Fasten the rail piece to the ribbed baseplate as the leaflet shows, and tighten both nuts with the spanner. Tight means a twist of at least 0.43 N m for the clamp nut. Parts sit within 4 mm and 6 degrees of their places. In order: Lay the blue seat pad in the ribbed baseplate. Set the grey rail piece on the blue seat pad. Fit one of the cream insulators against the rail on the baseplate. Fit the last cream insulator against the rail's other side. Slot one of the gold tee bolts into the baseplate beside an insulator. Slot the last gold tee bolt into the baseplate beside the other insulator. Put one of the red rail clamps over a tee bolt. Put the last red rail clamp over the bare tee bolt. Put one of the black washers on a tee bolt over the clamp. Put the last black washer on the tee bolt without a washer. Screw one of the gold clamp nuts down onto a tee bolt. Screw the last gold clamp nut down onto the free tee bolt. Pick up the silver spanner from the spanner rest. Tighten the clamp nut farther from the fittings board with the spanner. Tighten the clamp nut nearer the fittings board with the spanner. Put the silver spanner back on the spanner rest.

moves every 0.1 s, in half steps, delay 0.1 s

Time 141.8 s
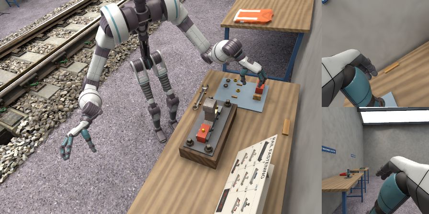C545 R359710391514560422439443445119t521486652i530630654m506630655e326724551 L602717489509599494413511549063t521484653i530400655m506400655e557728598

L572572581515500499500
L570572581513500498500
L567576582513500500500e512492582
L567578582513498500500
L561572576513498500500
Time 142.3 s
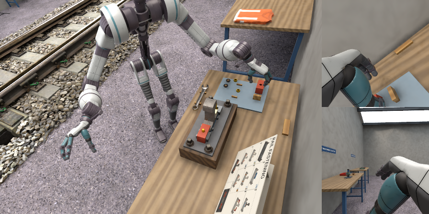C545 R358710391514560422439443445119t521486652i530630654m506630655e326724551 L622737512509599507413504550063t521484653i530400655m506400655e561727621

L551562566511500499500
L538548549509500499500
L525532532
L513516517503500499500
hold
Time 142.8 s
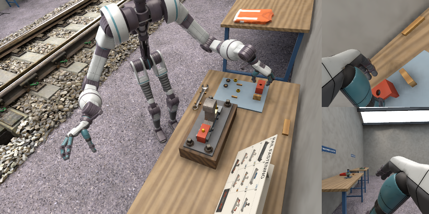C545 R359710391514560422439443445119t521486652i530630654m506630655e326724551 L633751526509599515413500550063t521484653i530400655m506400655e561726634

hold
L500502500
L500506500
L500514500
L501524503
L501532504502500501500
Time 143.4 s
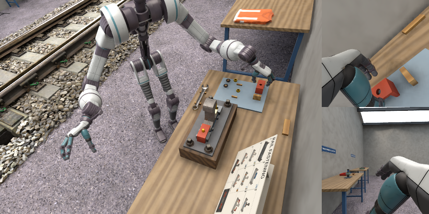C545 R359710391514560422438443445119t521486652i530630654m506630655e326724550 L633752527509598515413500550063t521484653i530400655m506400655e561726634

L501534503
L501532503
L501524503
L501512503
L502504501
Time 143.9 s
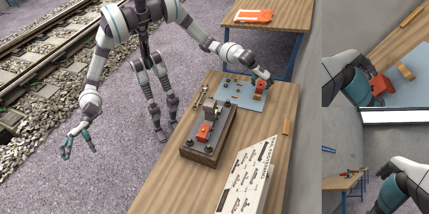C545 R359710391514560422438443445119t521486652i530630654m506630655e326724550 L633761528509598516413499550063t521484653i530400655m506400655e559727635

hold
hold
Lt500498500i500502500m500502500
Lt500495500i500505500m500505500
Lt500495500
Lt500495500i500505500m500505500
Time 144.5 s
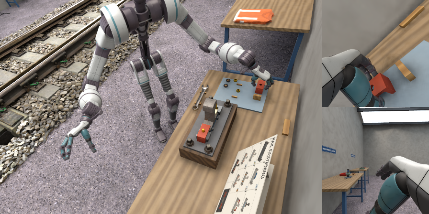C545 R359710391514560422438443445119t521486652i530630654m506630655e326724550 L633761528509598516413500550058t521481653i530403655m506403655e558727635

Lt500496500i500505500m500505500
Lt500497500i500505500m500505500
Lt500497500i500505500m500505500
Lt500497500i500502500m500505500
Lt500496500i499500500m499500500
Li500504499m500501499
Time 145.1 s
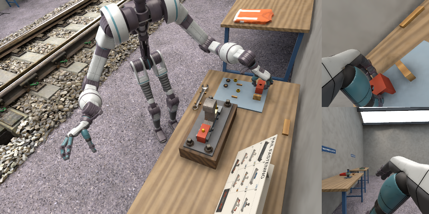C545 R359710391514560422438443445119t521486652i530630654m506630655e326724550 L634761528509598516413500550046t521476653i530410655m506410655e558727635

Lt501486498i500511498m500504498
Lt502477495i500517496m500509497
Lt502476494i500517496
L500496500t502475494i499518496m500510498
L500494500
L500486500
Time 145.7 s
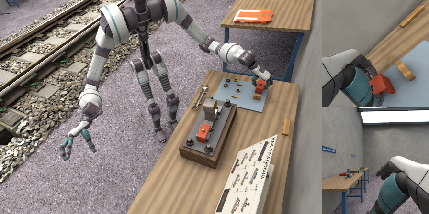C545 R359710391514560422439443445119t521486652i530630654m506630655e326724550 L633761528509598516413500550042t521474653i530411654m506411654e558727635

L500478500
L500472500
L498470499
L498476499
L500484500
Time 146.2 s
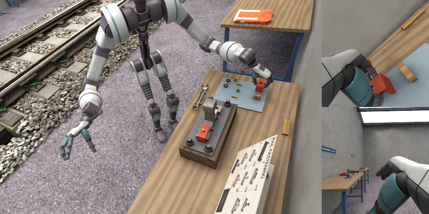C545 R359710391514560422439443445119t521486652i530630654m506630655e326724550 L633756528509598516413500550042t521474653i529412655m505412655e560727635

hold
L500494500
hold
hold
L491488497497508501500
L482480492497516501500
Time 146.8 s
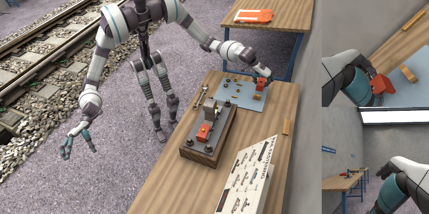C545 R359710391514560422439443445119t521486652i530630654m506630655e326724550 L634755528509598516413500550042t521474653i529412655m505412655e560726635

L470468488495528502500e513482530
L460460482490542505500e518476540
L449450476487554506500e522470548
L439448475486560504500e526466549
L438444472485564501500
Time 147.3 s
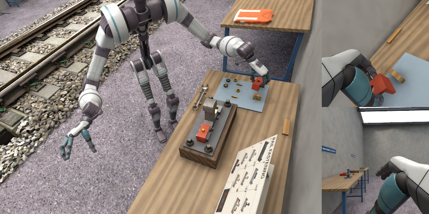C545 R359710391514560422439443445119t521486652i530630654m506630655e326724551 L625747523509599507433501574042t521474653i529412655m505412655e564721643

L438450472484566499500
L439454473485566495500
L439458473487564494500
L438460472491564490500
L436462470493566489500e543456498
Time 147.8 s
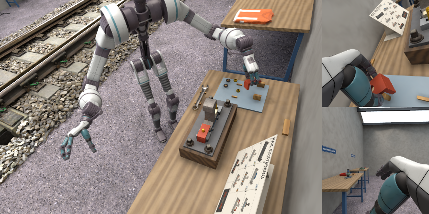C545 R359710391514560422439443445119t521486652i530630654m506630655e326724551 L608735515512599488488514598042t521474653i529412655m505412655e572710654

L434464469498566489500e546460478
L433466467502566488500t501474494i500517496e547462461
L431470466504566489500
L432472464508566490500
L429478465510566491500
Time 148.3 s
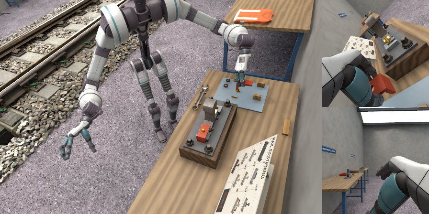C545 R359710391514560421438443445119t521486652i530630654m506630655e326724550 L591726506514597479548512587042t521474653i529412655m505412655e584699647

L430480464511566491500
L428484463512566496500
L429484461511566498500
L429488461511568499500
L432492458511568499500
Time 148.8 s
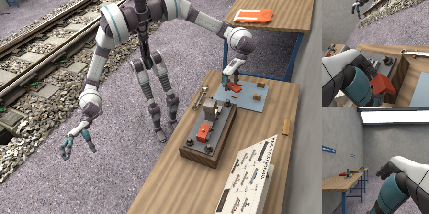C545 R359710391514560422438443445119t521486652i530630654m506630655e326724550 L572723496509598481590500544042t521474653i530412655m505412655e590697621

L435496455508566501500
L436498451506566502500
L440500446501566503500e480490379
L444502441499562502500e495460391
L453504446497552501500e501452410
